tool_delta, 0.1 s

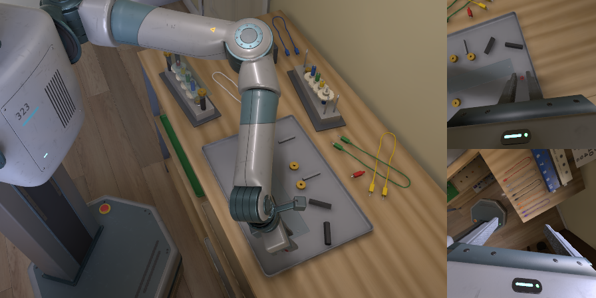R -312 562 38, 0 100 0, -26 0 -97, 128. L 143 947 419, 41 91 10, 24 0 -97, 26. Base. Camera 1789, -2 80 59, 100 2 0

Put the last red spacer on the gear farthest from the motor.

R500500500500500500500 L498500504500500500500 B500500500
